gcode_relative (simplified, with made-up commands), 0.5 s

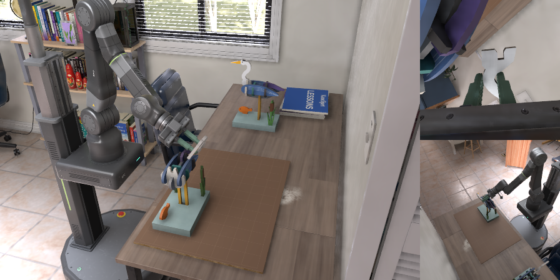R 550 -174 283, 86 -12 -50, 38 81 46, 21. Base. Camera 946 -1159 952, -28 81 -52, 95 32 -3

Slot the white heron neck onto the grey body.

G91 G1 X-38.8 Y-62.2 Z20.5 A-16.3 B-10.4 C7.7 S0.1
